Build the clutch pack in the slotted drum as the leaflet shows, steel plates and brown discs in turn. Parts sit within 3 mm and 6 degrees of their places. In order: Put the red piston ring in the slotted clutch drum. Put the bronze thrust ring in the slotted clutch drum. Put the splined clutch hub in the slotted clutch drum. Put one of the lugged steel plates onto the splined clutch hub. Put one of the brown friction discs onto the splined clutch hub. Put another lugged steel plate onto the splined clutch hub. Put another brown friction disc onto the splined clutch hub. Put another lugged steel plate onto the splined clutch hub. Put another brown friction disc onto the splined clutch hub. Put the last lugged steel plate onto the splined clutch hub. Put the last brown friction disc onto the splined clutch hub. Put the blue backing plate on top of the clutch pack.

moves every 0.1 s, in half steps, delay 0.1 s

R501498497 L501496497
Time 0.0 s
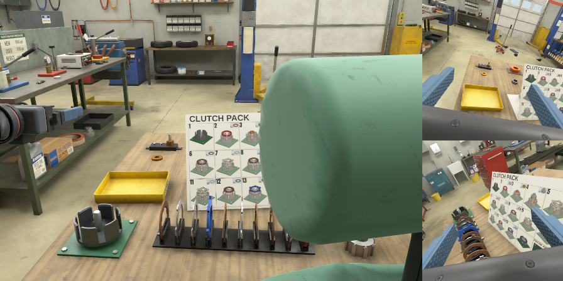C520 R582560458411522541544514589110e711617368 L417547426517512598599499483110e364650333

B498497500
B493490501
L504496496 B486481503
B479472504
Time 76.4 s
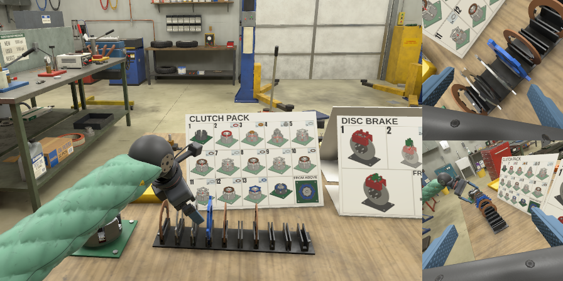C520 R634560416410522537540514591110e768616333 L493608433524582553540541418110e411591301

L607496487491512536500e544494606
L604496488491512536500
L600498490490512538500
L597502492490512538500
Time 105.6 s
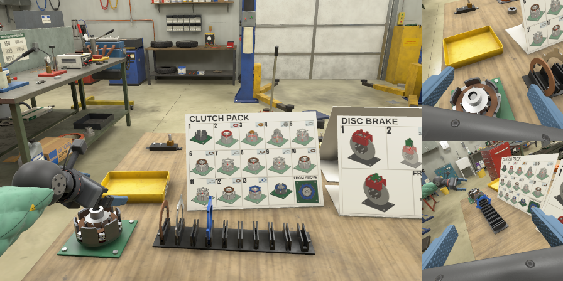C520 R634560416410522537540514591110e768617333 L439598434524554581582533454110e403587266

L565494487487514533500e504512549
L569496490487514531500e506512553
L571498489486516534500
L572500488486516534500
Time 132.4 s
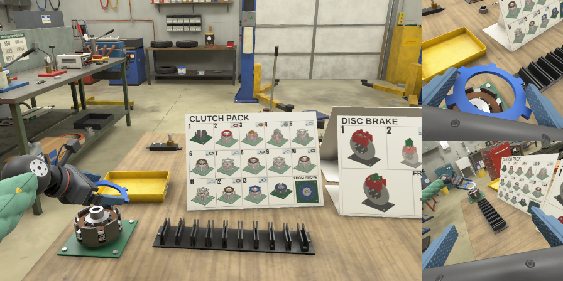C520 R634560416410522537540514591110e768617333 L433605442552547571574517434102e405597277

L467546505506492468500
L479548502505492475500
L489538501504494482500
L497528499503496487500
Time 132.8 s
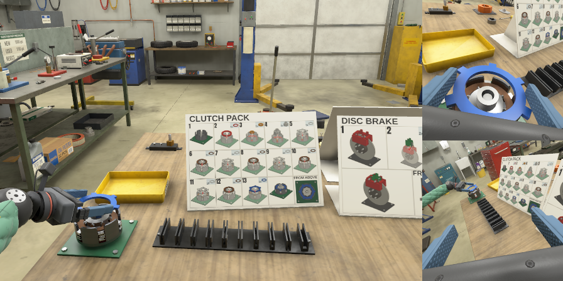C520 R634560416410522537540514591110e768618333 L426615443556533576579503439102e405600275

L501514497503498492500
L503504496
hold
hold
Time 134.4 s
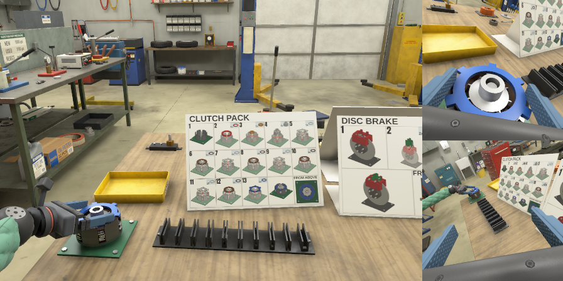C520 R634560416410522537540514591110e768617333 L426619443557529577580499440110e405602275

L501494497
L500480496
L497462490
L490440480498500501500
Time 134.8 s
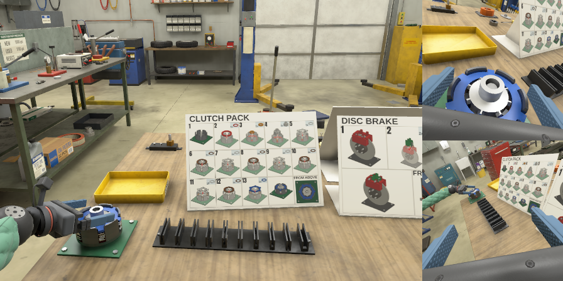C520 R634560416410522537540514591110e768618333 L426617443557529577580499440110e405600274

L484426472495500503500
L474422462490500507500
L467428452487500511500
L460440442483500515500
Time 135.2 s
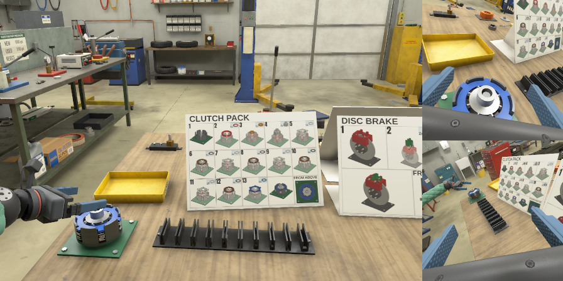C520 R634560416410522537540514591110e768618333 L422603437556535575580499441110e404593269

L457452437479502517500
L458462438479502517500
L462472447480500514500
L470478459484500513500
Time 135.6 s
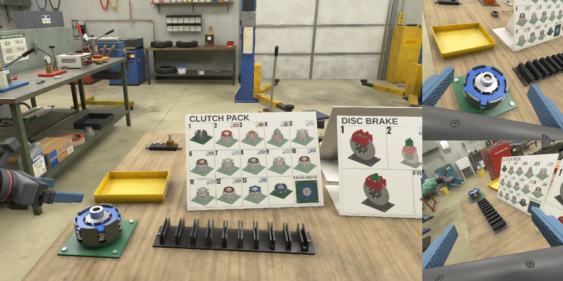C520 R634560416410522537540514591110e768618333 L413595425552551569580500440110e403587263

L484484472490500507500
L495492485
L499494494498500501500
hold
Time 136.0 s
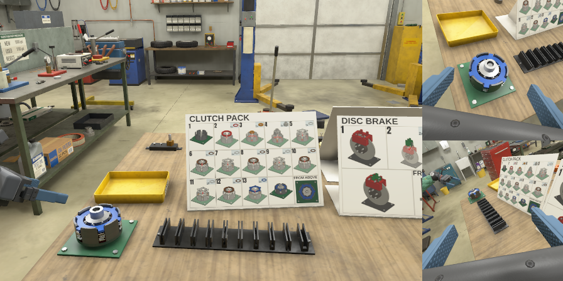C520 R634560416410522537540514591110e768618333 L409593420549557566580499440110e403586262

hold
hold
hold
hold
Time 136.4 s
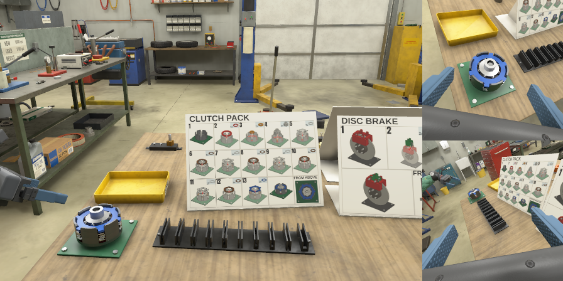C520 R634560416410522537540514591110e768618333 L409593420549557566580499440110e403586262

hold
hold
hold
hold
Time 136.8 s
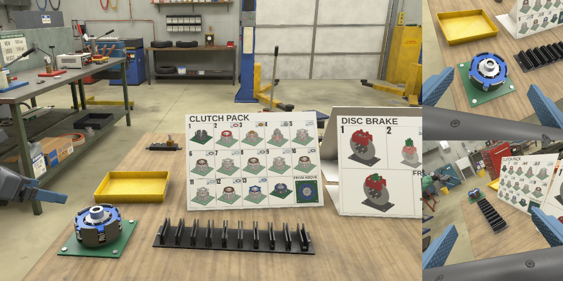C520 R634560416410522537540514591110e768618333 L409593420549557566580499440110e403586262

hold
hold
hold
hold
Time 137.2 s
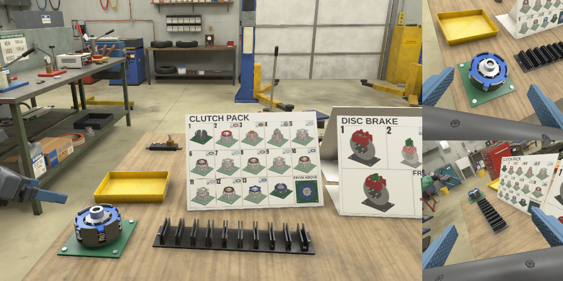C520 R634560416410522537540514591110e768618333 L409593420549557566580499440110e403586262

done
